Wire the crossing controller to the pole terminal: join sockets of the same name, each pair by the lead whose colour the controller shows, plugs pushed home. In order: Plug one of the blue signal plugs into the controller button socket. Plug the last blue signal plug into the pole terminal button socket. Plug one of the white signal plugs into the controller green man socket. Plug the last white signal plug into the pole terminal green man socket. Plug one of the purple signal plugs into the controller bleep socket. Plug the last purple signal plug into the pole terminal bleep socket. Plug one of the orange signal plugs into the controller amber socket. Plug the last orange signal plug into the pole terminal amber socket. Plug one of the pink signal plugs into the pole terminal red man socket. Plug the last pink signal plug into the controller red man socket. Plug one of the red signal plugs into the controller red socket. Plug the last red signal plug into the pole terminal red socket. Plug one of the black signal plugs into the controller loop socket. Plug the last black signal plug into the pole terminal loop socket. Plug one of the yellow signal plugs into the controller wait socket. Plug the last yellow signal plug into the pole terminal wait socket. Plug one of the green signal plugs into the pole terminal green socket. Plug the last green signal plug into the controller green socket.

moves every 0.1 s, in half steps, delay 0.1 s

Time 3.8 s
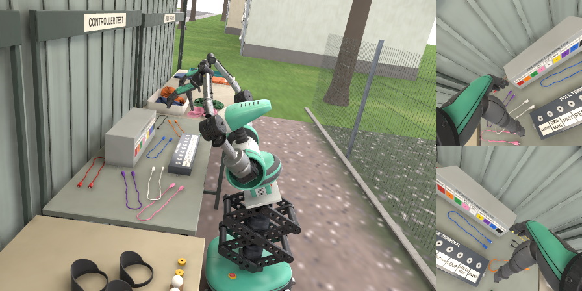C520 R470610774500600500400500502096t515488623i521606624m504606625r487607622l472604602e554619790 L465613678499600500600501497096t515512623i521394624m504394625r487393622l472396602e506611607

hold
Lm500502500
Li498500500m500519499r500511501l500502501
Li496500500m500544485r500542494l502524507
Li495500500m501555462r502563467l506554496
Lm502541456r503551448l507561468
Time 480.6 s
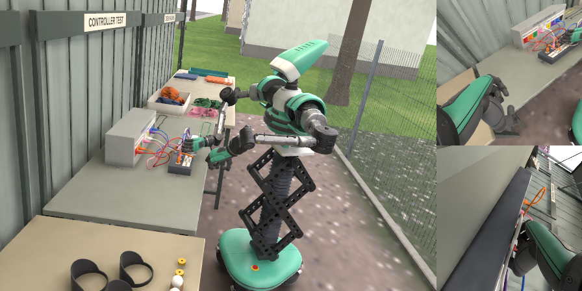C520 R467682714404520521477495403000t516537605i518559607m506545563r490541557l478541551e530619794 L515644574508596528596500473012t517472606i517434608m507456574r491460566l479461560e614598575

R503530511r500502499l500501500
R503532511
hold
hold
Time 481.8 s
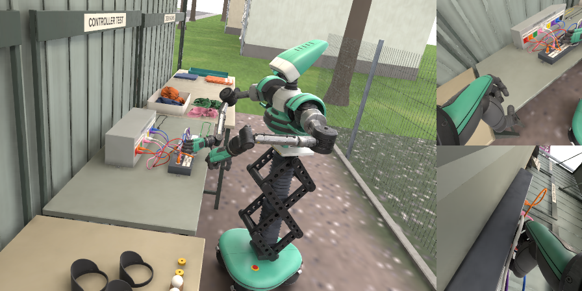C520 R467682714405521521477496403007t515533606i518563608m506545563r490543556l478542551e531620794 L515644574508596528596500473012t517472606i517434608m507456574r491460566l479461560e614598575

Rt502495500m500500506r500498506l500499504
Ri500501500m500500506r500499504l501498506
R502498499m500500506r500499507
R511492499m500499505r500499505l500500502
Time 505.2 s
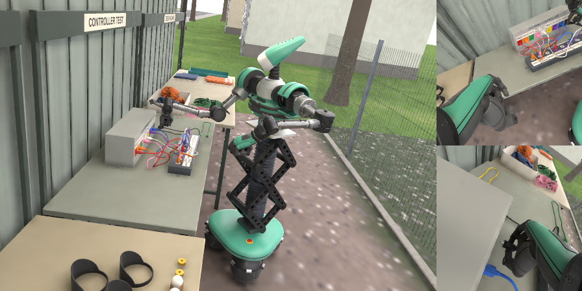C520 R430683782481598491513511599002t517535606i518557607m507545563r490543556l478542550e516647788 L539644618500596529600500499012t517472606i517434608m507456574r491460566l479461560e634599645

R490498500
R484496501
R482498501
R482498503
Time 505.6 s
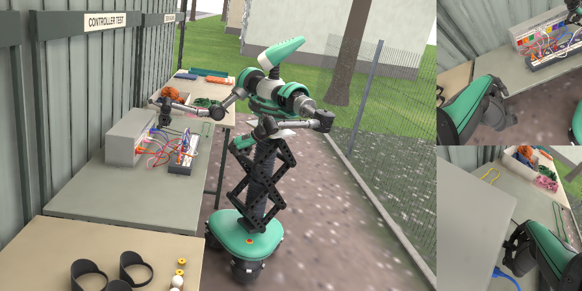C520 R427682782481598491513511599002t517535606i518557607m507545563r490543556l478542550e513645787 L539644618500596529600500499012t517472606i517434608m507456574r491460566l479461560e634599645

R486498502
R488498502
R490498500
R486498498
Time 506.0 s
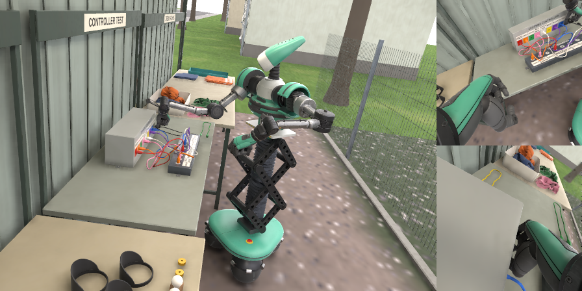C520 R424682782481598491513511598002t517535606i518558607m507545563r490543556l478542550e511643787 L539644618500596529600500499012t517472606i517434608m507456574r491460566l479461560e634599645

R481498497500498502500
R477496496
R475496496
R473496494t505522484i506477483
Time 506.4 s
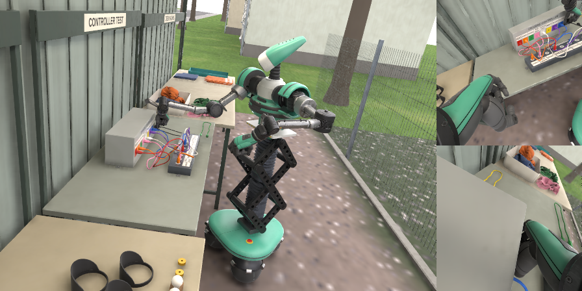C520 R423682782481598492513511599001t516536605i518558608m507545563r490543556l478542550e510641787 L539644618500596529600500499012t517472606i517434608m507456574r491460566l479461560e634599645

R473498494
R477496494
hold
hold
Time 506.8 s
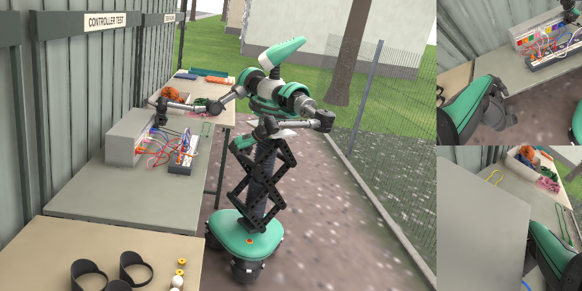C520 R421683782481598492513511598000t514537604i518559608m507545563r490543556l478542550e508638787 L540644618500596529600500499012t517472606i517434608m507456574r491460566l479461560e634599645

Rt507520486
R483494495500498500500t505516491i504481488
R493496497t502506497i502492497
R506498501t500499500i500499500
R508500501i500500499
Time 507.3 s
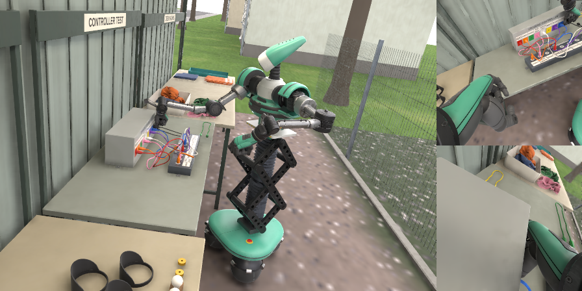C520 R422683782480598491513511598001t514536605i519560609m507545563r490543556l478542550e508639787 L539644618500596529600500499012t517472606i517434608m507456574r491460566l479461560e634599645

Rt500498499i499501499
Rt500498499i500501499
Rt500494500i499504500m500500502r500499501l500499501
Rt502493501i500505499m500499506r500500503l500499503
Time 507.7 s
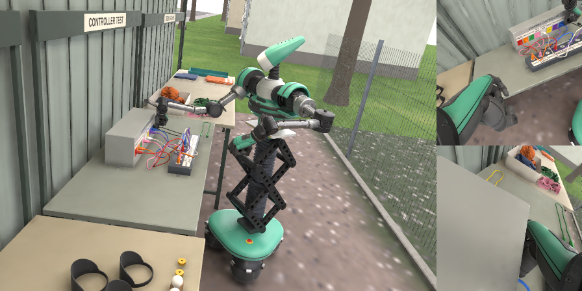C520 R422683782481598491512511599005t514533604i518562608m507545563r490543556l478542550e510641787 L539644618500596529600500499012t517472606i517434608m507456574r491460566l479461560e634599645

Rt502496502m500498507r500499504l501498506
Rt503498501i500501500m500499507r500498507l500500504
Rt502499501m500500505l500500502
R500498500t502499501r500499505l500500502
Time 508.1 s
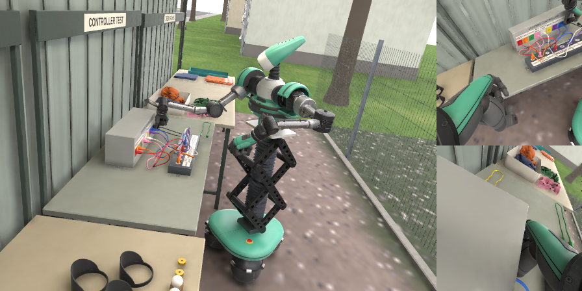C520 R422683782481598491512511599011t516529606i518567608m507543571r490541562l478540556e510641787 L539644618500596529600500499012t517472606i517434608m507456574r491460566l479461560e634599645

R504486499m500501502r500500502
R512472502t501499501r500500502
R526452520501502504500l500500502
R537440543501502506500t499500500
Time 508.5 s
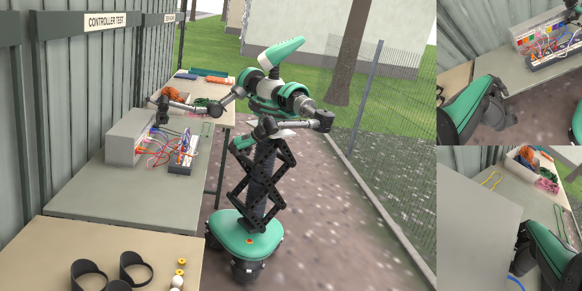C520 R425677783480598491513511599012t518528607i517566608m507544574r490540566l478540558e512644788 L539644618500596529600500499012t517472606i517434608m507456574r491460566l479461560e634599645

R544440572500502510500
R544452596500502514500t499499499i499501500l501499501
R520482610500504514500i500501500
R490514611500504514500
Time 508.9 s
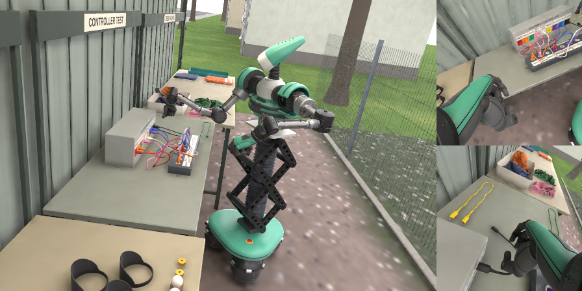C520 R432668798472596492513512598013t517527606i517567608m507544574r490540566l479539559e518652794 L539644618500596529600500499012t517472606i517434608m507456574r491460566l479461560e634599645

R459548598500502512500t500499500e505512554
R444568578502502512500
R449584545501502508500
R460588515e490496516
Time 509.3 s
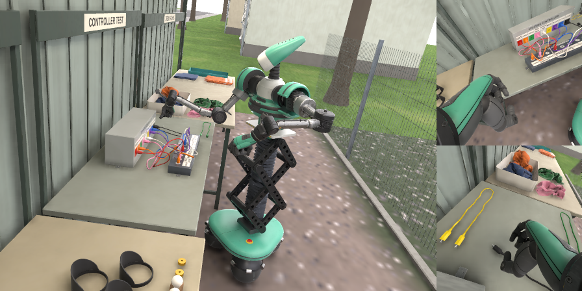C520 R422681817464593492514514598014t517526606i517567608m507544574r490540566l479539559e519655805 L539644618500596529600500499012t517472606i517434608m507456574r491460566l479461560e634598645

R475570498e491496520
R485544496e494496515
R493520497
R500508498
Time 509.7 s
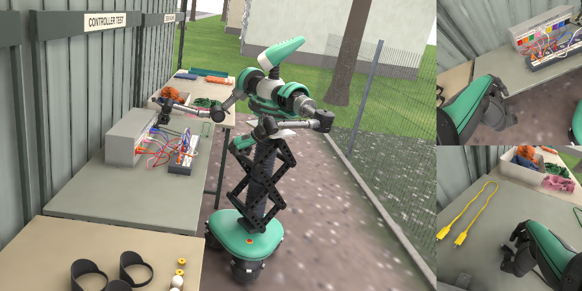C520 R419691817463593493514513598014t517526606i517567608m507544574r490540566l479539559e518654808 L539644618500596529600500499012t517472606i517434608m507456574r491460566l479461560e634599645

hold
hold
hold
R500500500500502500500
R500504498500508500500
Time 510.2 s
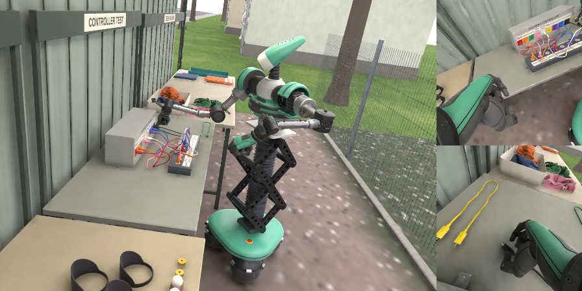C520 R419692817463593492514514598014t517526606i517567608m507544574r490540566l479539559e518654808 L539644618500596529600500499012t517472606i517434608m507456574r491460566l479461560e634599645

R502508498498516500500
R504510497498520500500
R502508498500518500500
R500510500500512500500
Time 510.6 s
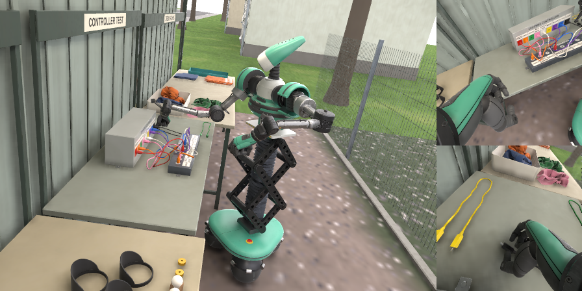C520 R419694816462593496526514596014t517526606i517567608m507544574r490540566l479539559e515652805 L539644618500596529600500499012t517472606i517434608m507456574r491460566l479461560e634599645

R500510500500508500500
R500510500
R500510500
R502510500
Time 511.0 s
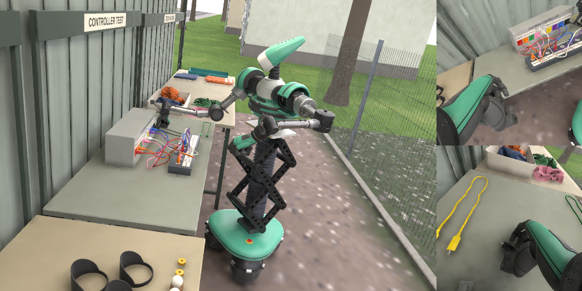C520 R419696816462593498529514595014t517526606i517567608m507544574r490540566l479539559e514651804 L539644618500596529600500499012t517472606i517434608m507456574r491460566l479461560e634599645

R502510500
R500510500
R500510502
R500510502
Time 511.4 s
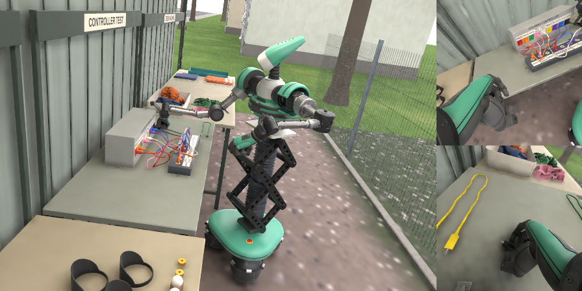C520 R419698816462593498529514595014t517526606i517567608m507544574r490540566l479539559e515651804 L539644618500596529600500499012t517472606i517434608m507456574r491460566l479461560e634599645

R500510500
R500510500
R500498500
Ri499501501
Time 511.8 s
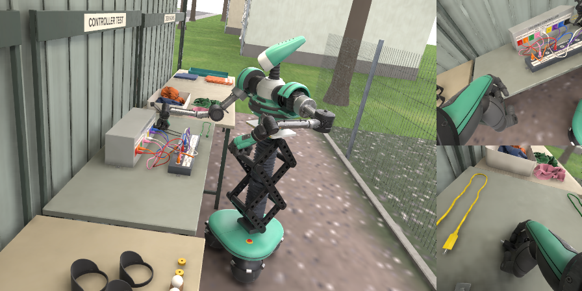C520 R419699817462593498529514595014t517526606i518567607m507544574r490540566l479539559e515651804 L539644618500596529600500499012t517472606i517434608m507456574r491460566l479461560e634598645

hold
hold
hold
hold
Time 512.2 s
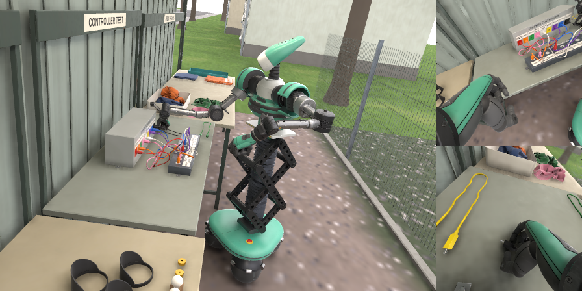C520 R419699817462593498529514595014t517526606i517567608m507544574r490540566l479539559e515651804 L539644618500596529600500499012t517472606i517434608m507456574r491460566l479461560e634599645

R500502500t501505500i501495500
R498504500
Rt500504500i500495500
R500502500t500502500i500496500
Ri500496500
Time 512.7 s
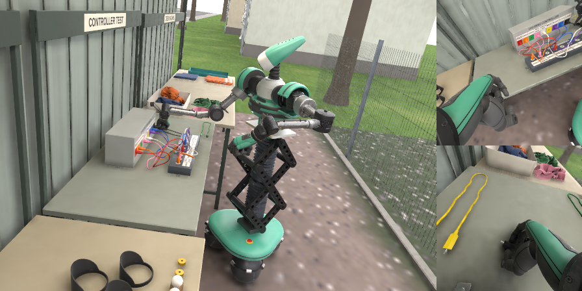C520 R419699817462593498529514595007t518531606i518562607m507544574r490540566l479539559e514651804 L539644618500596529600500499012t517472606i517434608m507456574r491460566l479461560e634598645

Rt500502500i501496500
Rt500502498i500497498r500500499
Rt501513493i502489493m500500498r500500497l500501498
Rt503521488i504482488m500500497l501500497
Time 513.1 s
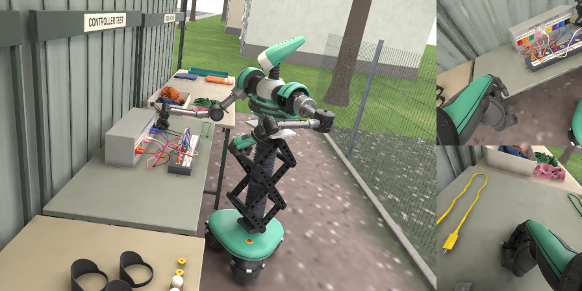C520 R419699817462593498529514595005t518532606i518559607m507544574r490540566l479539559e515651804 L539644618500596529600500499012t517472606i517434608m507456574r491460566l479461560e634599645

Rt502516491i503486492m500500497r500500497l501500497
Rt501513493i502488495m500500497r500500497l501500497
Rt501511495i502490497m500500497r500500497
Rt500508496i501492497
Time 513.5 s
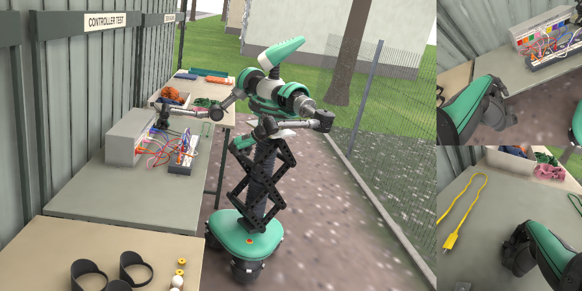C520 R419699817462593498529514595003t518533606i519558606m507544570r490540562l479539556e515651804 L539644618500596529600500499012t517472606i517434608m507456574r491460566l479461560e634599645

Rt500503499i500497499m500500501r500500501l500500501
Rt500499499i500500499m500500502
Rt500498500i500501499
Rt500497500i500501499r500500501
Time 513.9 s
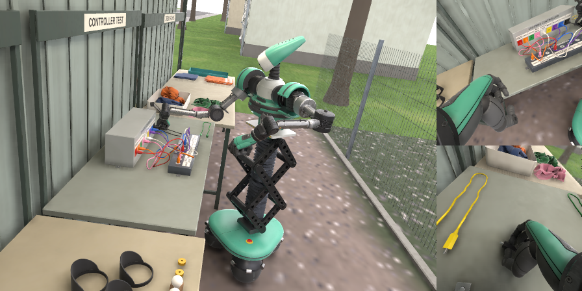C520 R419699817462593498529514595004t518533606i518559607m507544570r491540562l479539556e515651804 L539644618500596529600500499012t517472606i517434608m507456574r491460566l479461560e634598645

Rt500497500i500502499
Rt500497500i500503500
hold
Rt500500499
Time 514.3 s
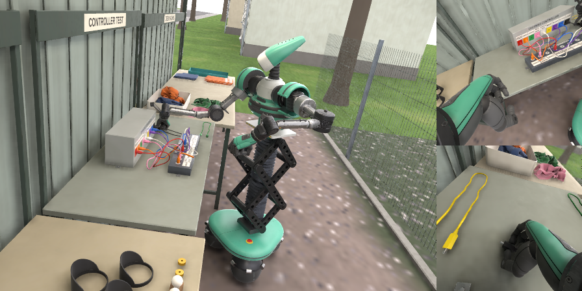C520 R419699817462593498529514595009t518529606i518562606m507544571r491540563l479539556e515651804 L539644618500596529600500499012t517472606i517434608m507456574r491460566l479461560e634599645

R500504500
R500506500t499503500i499500502m499500504r499500503l500500504
Rt500504501i500498502
R500506500t500504501i500497502
Rt500504500i500497501m500500501
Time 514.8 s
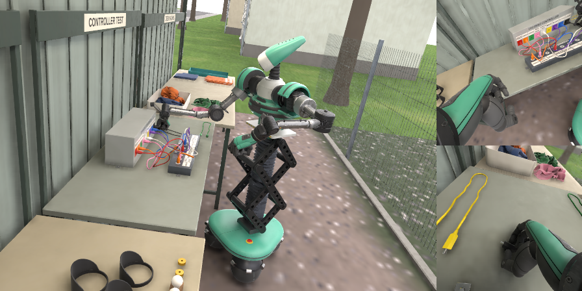C520 R419699817462593498529514595007t518531606i518561607m506544573r490540565l479539559e514651804 L539644618500596529600500499012t517472606i517434608m507456574r491460566l479461560e634598645

Rt500503498i500498499
Rt501513493i502489494m500500497r500501498l500500498
Rt503521487i504481488r500500497
Rt503523485i504479486m500500497l501500497
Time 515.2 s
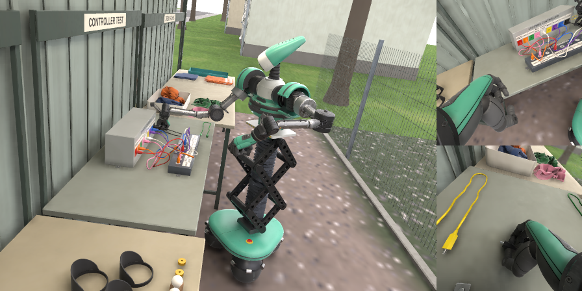C520 R419699817462593498529514595003t518534605i519559606m506544573r490540565l478539559e515651804 L539644618500596529600500499012t517472606i517434608m507456574r491460566l479461560e634599645

Rt503524485i504479486m500500497r500500497
Rm500500497r500500497l501501497
Rm500500497
Ri504478486m500500497r500500497l500500498
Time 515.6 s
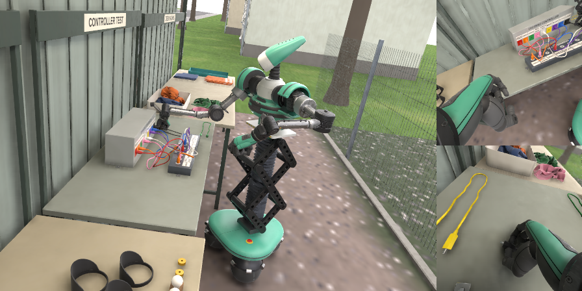C520 R419699817462593498529514595002t518535606i519559606m506544569r490540561l479540556e514651804 L539644618500596529600500499012t517472606i517434608m507456574r491460566l479461560e634599645

Rm500500497l500500498
Rm500500497r500501497l500500498
hold
Rm500501498r500501498l500501498
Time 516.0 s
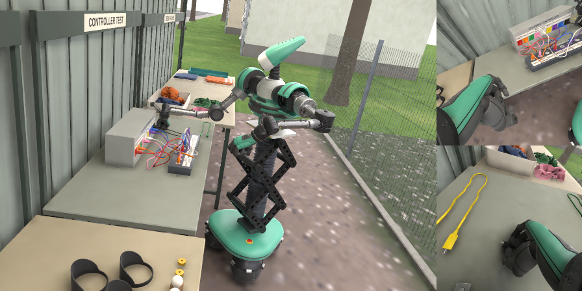C520 R419699817462593498529514595002t518535606i519559607m506544565r490540558l478540553e514651804 L539644618500596529600500499012t517472606i517434608m507456574r491460566l479461560e634599645

hold
hold
R500494502t504524484m500500499r500502499l500501499
R501478504
R507446503t503522485i504479486
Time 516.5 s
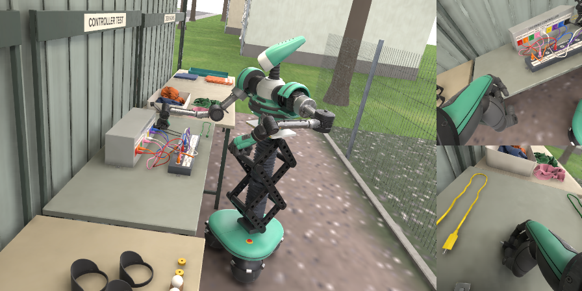C520 R419698817463593498529514595002t518535606i519559607m506545563r490542556l478542551e515651804 L539644618500596529600500499012t517472606i517434608m507456574r491460566l479461560e634599645

R516418499502496502500t502518488i503483489m500501498r499501499l500500499
R527408490514486500500t502514492i503486491r499501498l500501499
R533414480528476496500r500501499l500500499
R530428475538468494500t502516490i504484489m500500501l501500500
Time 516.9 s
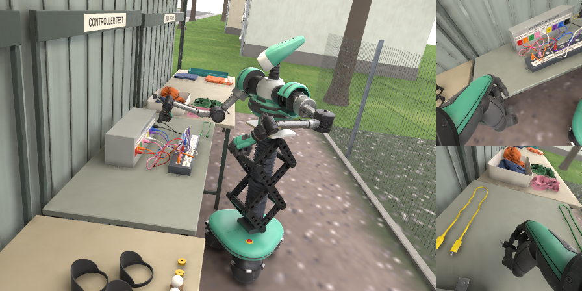C520 R423682816462593501523508597003t518535606i518559608m506546561r490543555l477543550e517653805 L539644618500596529600500499012t517472606i517434608m507456574r491460566l479461560e634598645

R528442471541464493500t502519488i504481487r500500501
R527452469541462493500t503521486i505480485
R529454467542462495500t503523484i505478483l500500501e531520513
R531458465542462495500e530518511
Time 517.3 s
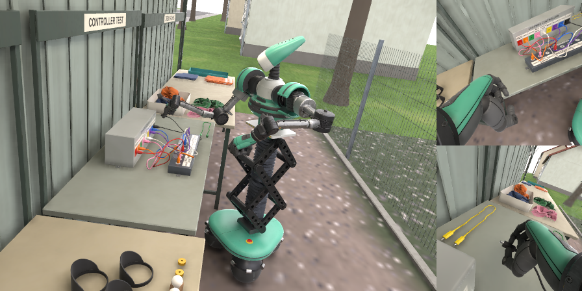C520 R429670811464591519497479598002t518535606i518559608m506546562r490543556l478542550e522657809 L539644618500596529600500499012t517472606i517434608m507456574r491460566l479461560e634599645

R530460461539464494500e527516518
R530464459539464494500e531516513
R531468456542464495500e532516513
R533472456542462495500
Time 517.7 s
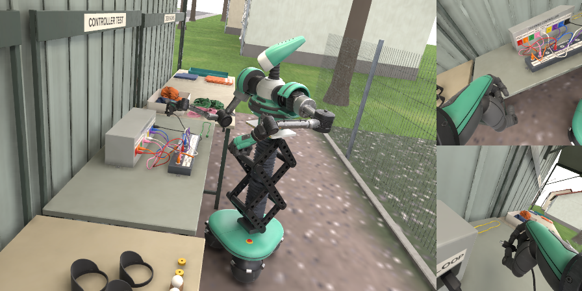C520 R436662803460585534471453583002t518535606i519559608m506546562r490543556l478542551e528661811 L539644618500596529600500499012t517472606i517434608m507456574r491460566l479461560e634599645

R533474456540462496500
R533476456540464496500
R533480454539464494500t503521486i505479484
R533482452539464494500t502522486
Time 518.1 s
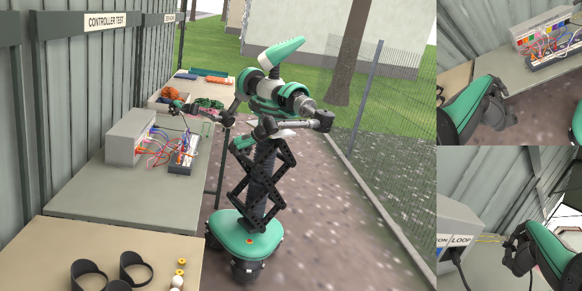C520 R443656793451573547448432552002t518535606i518559608m506546562r490543556l478542551e534663819 L539644618500596529600500499012t517472606i517434608m507456574r491460566l479461560e634598645

R535484452540464496500t502521486
R535488452540462496500t502519488i505481486
R535490454540462496500i505480486
R535494454539464494500t502522486i505478483
